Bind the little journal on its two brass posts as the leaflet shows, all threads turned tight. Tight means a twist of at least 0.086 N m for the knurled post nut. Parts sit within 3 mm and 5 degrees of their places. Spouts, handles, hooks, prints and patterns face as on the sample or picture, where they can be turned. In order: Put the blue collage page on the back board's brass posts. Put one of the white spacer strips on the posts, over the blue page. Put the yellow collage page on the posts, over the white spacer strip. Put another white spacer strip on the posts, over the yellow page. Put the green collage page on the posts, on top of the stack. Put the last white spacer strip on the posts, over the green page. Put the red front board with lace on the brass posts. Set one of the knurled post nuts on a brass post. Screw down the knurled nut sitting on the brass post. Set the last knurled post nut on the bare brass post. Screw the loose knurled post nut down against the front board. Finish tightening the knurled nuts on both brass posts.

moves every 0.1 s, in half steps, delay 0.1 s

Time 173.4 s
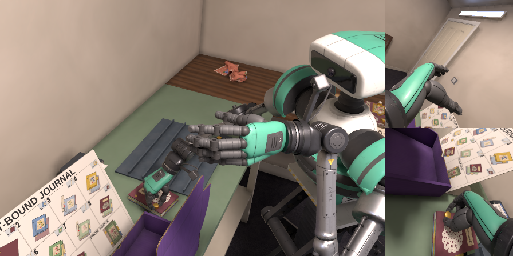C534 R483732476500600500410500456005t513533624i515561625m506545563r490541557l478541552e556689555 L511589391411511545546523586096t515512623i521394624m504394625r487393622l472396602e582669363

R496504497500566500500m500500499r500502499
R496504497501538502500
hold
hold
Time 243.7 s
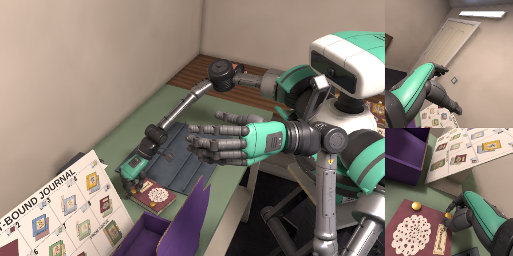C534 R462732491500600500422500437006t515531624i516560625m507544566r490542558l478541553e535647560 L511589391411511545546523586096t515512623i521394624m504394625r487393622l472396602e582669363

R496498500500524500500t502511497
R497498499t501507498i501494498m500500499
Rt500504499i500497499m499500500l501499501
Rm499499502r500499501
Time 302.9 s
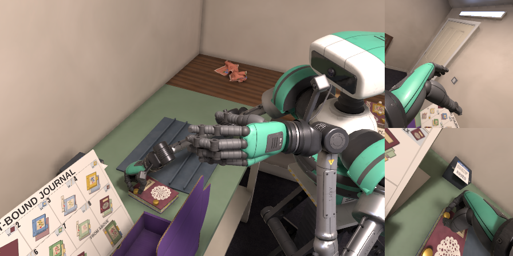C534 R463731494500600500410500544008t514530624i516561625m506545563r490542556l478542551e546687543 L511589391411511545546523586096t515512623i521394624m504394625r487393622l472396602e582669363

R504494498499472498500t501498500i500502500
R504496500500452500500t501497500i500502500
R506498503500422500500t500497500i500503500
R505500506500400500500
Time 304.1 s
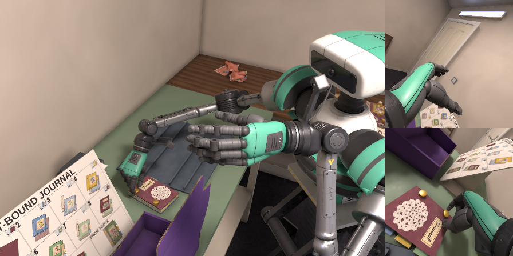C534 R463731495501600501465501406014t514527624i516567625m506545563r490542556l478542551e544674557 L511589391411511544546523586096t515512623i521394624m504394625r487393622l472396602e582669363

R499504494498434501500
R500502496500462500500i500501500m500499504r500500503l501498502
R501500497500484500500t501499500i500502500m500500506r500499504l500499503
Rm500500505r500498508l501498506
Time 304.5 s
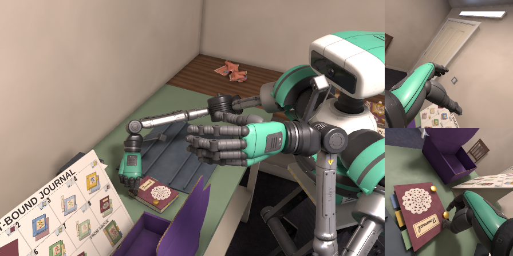C534 R463731494500600500504500400014t514526624i516566625m506544565r490542558l478541552e536673546 L511589391411511544546523586096t515512623i521394624m504394625r487393622l472396602e582669363

Rm500500502l500500504
Rt500502500i499500500m500499506r500499506l501499505
R501500502t500504500i499497500r500500503
R501498502t500504500
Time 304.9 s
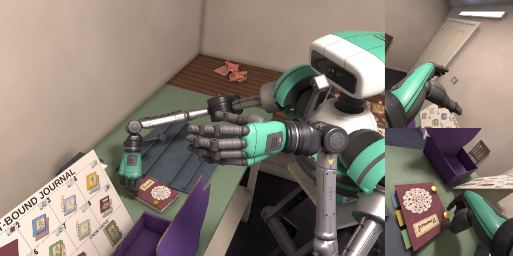C534 R463731494500600500505500400014t515527624i515568625m507543572r490540565l479540558e536673545 L511589391411511545546523586096t515512623i521394624m504394625r487393622l472396602e582669363

Rt500504500i500496500
R500498500500502500500t500503500i500496500
Rt500503500
R502500499500502500500t500503500i500496500
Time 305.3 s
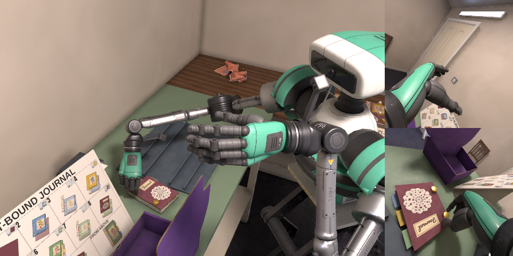C534 R463731494500600500504500400008t515531624i515563625m507543574r490540566l479539559e536673545 L511589391411511545546523586096t515512623i521394624m504394625r487393622l472396602e582669363

R503502501500504500500t500501500i500499500
R501502502500508500500t501505499i501495499m500500499r500500499
R501504502500520500500t501510497i501491497m500500497r500500497l500500497
R499504503500538500500t502512496i502488496
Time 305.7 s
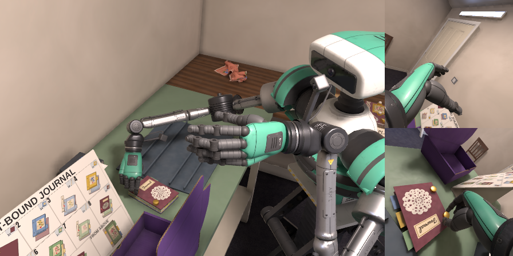C534 R464731494500600500501500400007t515531624i515563625m507543574r490540566l479539559e537673547 L511589391411511545546523586096t515512623i521394624m504394625r487393622l472396602e582669363

R500506504500562500500m500500497r500500497l501500497
R500506504502584499500t502512497i502487496m500500497r500500497l501501498
R502504504500592500500i502487496m500500497r500500497l501501498
R503504501500592500500t501511497m500500497r500500497l500500498
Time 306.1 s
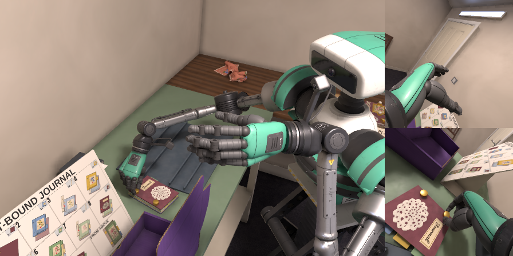C534 R463732494500600501454501411005t515533624i515562625m507544570r490540562l479540555e543675556 L511589391411511545546523586096t515512623i521394624m504394625r487393622l472396602e582669363

R503506501500592500500m500500497r500500497l500500498e528518519
R502506499500596500500
R502506499500598500500t502510497m500500497r500501497l500501498
R499506498500598500500
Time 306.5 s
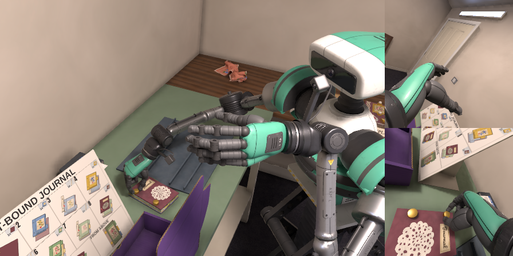C534 R464732494501600500409501459004t514534624i516563625m507544567r490540559l479540553e549678560 L511589391411511545546523586096t515512623i521394624m504394625r487393622l472396602e582669363

R499506498502596499500m500500497
R497506499502596499500
R497506499502582499500m500501498r499501499l500501499
R496506500502562499500
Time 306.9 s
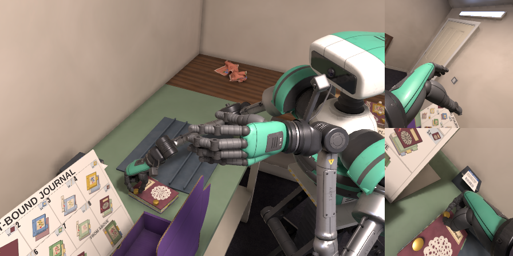C534 R463732494500600499403501524005t515532624i516562625m507544564r490541557l479541552e548685551 L511589391411511545546523586096t515512623i521394624m504394625r487393622l472396602e582669363

R496506502502536499500
R498504501502516499500t503513496r500502499
hold
hold
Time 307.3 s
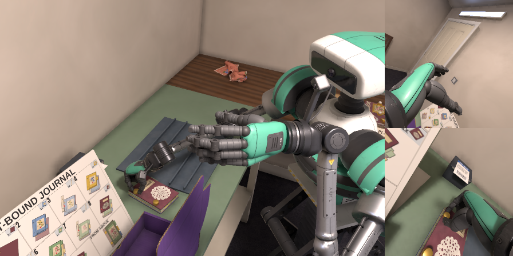C534 R463731494500600500411500545006t514532624i516560625m507545563r490542556l478542551e546688543 L511589391411511545546523586096t515512623i521394624m504394625r487393622l472396602e582669363

Rt502511497i501491497
R500500500500498500500t501505499i500496499
R500492500500494500500t500499500i500501500
R501484502500488500500i500501500
R503484501500472500500t500498500i500501500
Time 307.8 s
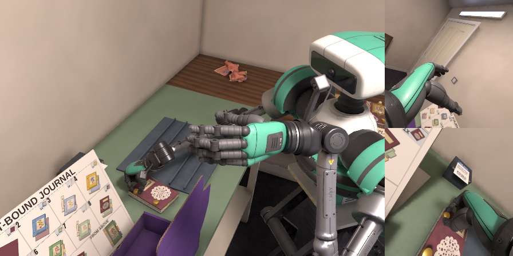C534 R463731494500600500410500544007t514531624i515562625m507545563r490543556l478542551e546687543 L511589391411511545546523586096t515512623i521394624m504394625r487393622l472396602e582669363

R504492500500450500500t500496500i500504500m500500502r500499501l500499501
R506498503500422500500t501495500i500505500r500497503
R507498505500400500500m500499507r500498506l501498505e517460577
R505498504500390500500i499503500m499500506r500499504l500499503e509450570
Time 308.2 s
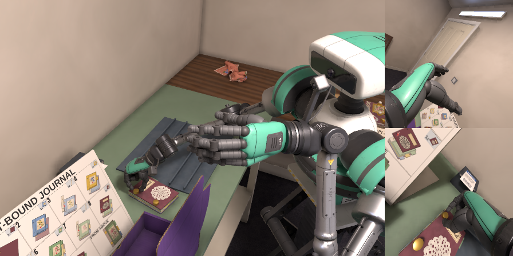C534 R463729494501600500401501511012t514527624i516565625m507545564r490542557l478541551e549685552 L511589391411511545546523586096t515512623i521394624m504394625r487393622l472396602e582669363

R502498504498390501500m499500506r500500503l501499506
R497498504498396501500m500501504r500500502e488458524
R496496505498402501500m500500502r500500502l501499504
R496496505498402501500m500500502r500500502l500500502
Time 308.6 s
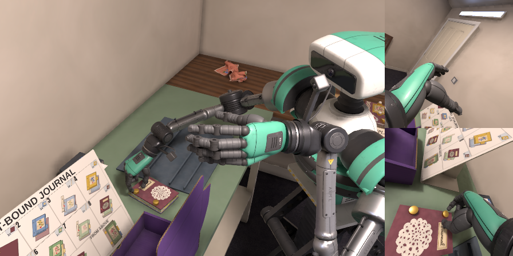C534 R464729494501600501416501446015t515526624i515568625m506544570r490540561l478540557e549676562 L511589391411511545546523586096t515512623i521394624m504394625r487393622l472396602e582669363

R497498499497400499500m500500502r500500502l500500501
R495498496496404500500r500500502
R498500492498418501500m500500502r500500502
R499502494498442501500
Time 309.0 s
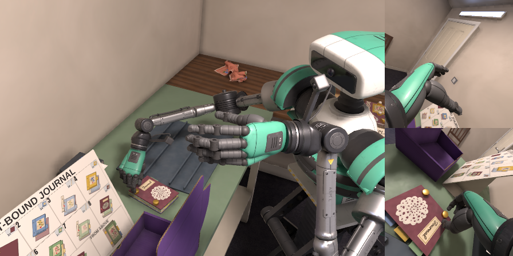C534 R463729495500600500478500402016t515526624i515568625m506544573r490540564l479539559e541674553 L511589391411511544546523586096t515512623i521394624m504394625r487393622l472396602e582669363

R501500497500470500500
hold
hold
hold
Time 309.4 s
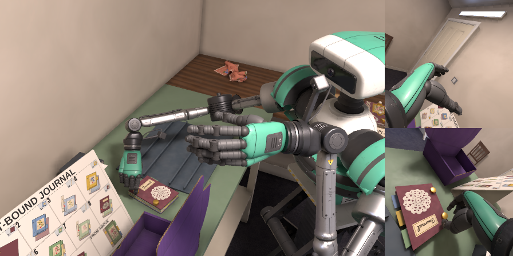C534 R463729494500600500505500400015t515526624i515568625m506544574r490540566l479539559e536672546 L511589391411511544546523586096t515512623i521394624m504394625r487393622l472396602e582669363

Rt500504500i500497500
R502500499i500496500
Rt500504500
Rt500504500i501496500
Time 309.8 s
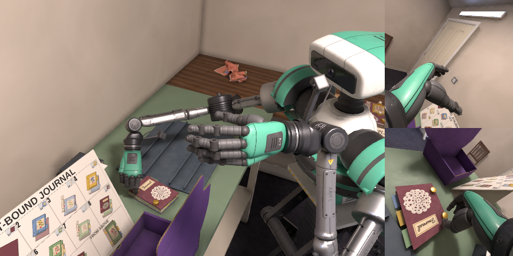C534 R463729494500600500505500400012t515528624i515566625m506544574r490540566l479539559e536672546 L511589391411511545546523586096t515512623i521394624m504394625r487393622l472396602e582669363

R500502500i501496500
R500504500t499503500i500496500
R500506500t499500500i499500500
R500506500t500505499i500495499m500500499r500500499l500500499
